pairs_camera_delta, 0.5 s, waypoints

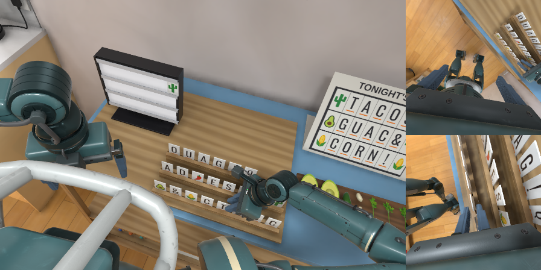R 82 205 792, -49 41 77, 31 -74 60, 16. L -208 75 494, -6 60 80, 97 -15 19, 110. Base. Camera 832, 7 -60 -80

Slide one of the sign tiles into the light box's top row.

R: position x=+0 y=+0 z=+0 grip=-16 | base forward=+0 left=+0 turn_left=+0.0
